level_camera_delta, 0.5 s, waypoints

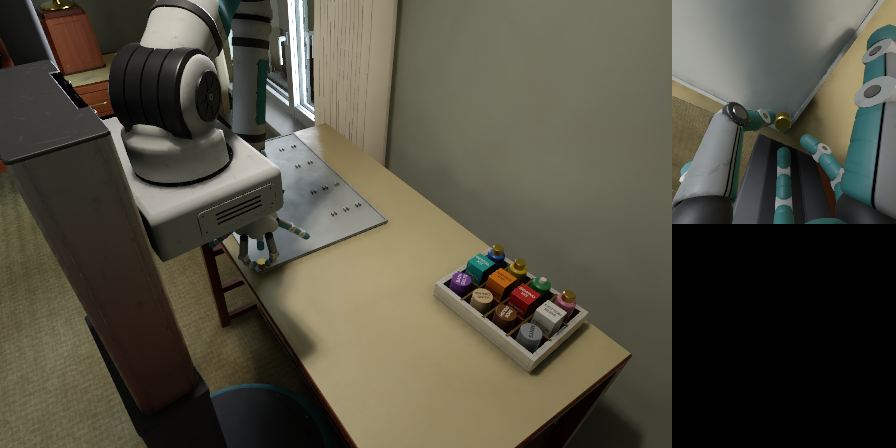R -181 748 782, 0 100 0, 13 0 -99, 44, tips 0 -30 147, 113 -37 129, 18 24 147, -18 24 147, -113 -37 129. Base. Camera 799, 0 64 77, 100 0 0

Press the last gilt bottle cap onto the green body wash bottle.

R500518504500501500481t500511500i500501501m494490500r506492500l500501500 B500500500
